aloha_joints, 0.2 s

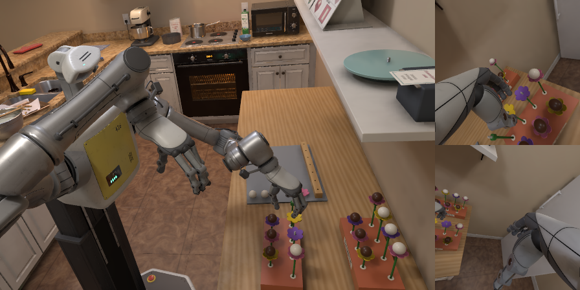R joints 111 76 -64 120 -88 103 -95, 464 -199 1348, 0 0 -100, 95 -32 0, 104, tips 9 -10 133, 25 112 135, 7 113 135, -11 113 131. L joints 49 26 -43 110 29 -96 50, 659 57 1036, -2 2 -100, -97 23 2, 43, tips 14 -21 134, 26 -80 135, 7 -80 135, -11 -43 71. Torso joints 799. Base. Camera 754 -713 1776, -31 79 -53, 95 30 -11
[0.852, 0.452, -0.742, 1.921, 0.503, -1.674, 0.864, 0.41, 0.014, -0.021, 0.134, 0.026, -0.080, 0.135, 0.007, -0.080, 0.135, -0.011, -0.043, 0.071, 1.942, 1.324, -1.124, 2.091, -1.536, 1.797, -1.657, 1.00, 0.009, -0.010, 0.133, 0.025, 0.112, 0.135, 0.007, 0.113, 0.135, -0.011, 0.113, 0.131, 0.799, 0.000, 0.000, 0.000]

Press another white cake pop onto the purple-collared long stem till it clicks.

[0.766, 0.552, -0.676, 2.040, 0.551, -1.683, 0.825, 0.41, 0.014, -0.022, 0.134, 0.026, -0.080, 0.135, 0.007, -0.080, 0.135, -0.011, -0.043, 0.071, 1.942, 1.324, -1.125, 2.091, -1.537, 1.797, -1.657, 1.00, 0.009, -0.010, 0.133, 0.025, 0.112, 0.135, 0.007, 0.113, 0.135, -0.011, 0.113, 0.131, 0.799, 0.000, 0.000, 0.000]
